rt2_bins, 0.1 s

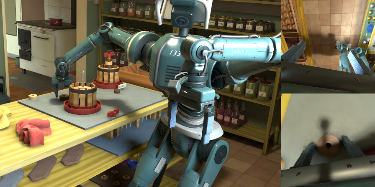R 196 -721 835, -22 -27 -94, -77 63 0, 74. L 410 430 1100, 0 0 -100, 0 -100 0, 110. Base. Camera 1024 998 1446, -60 -75 -29, -79 61 6

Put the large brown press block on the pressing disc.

0 128 128 127 128 128 128 84 128 128 128 128 128 128 0 128 128 128
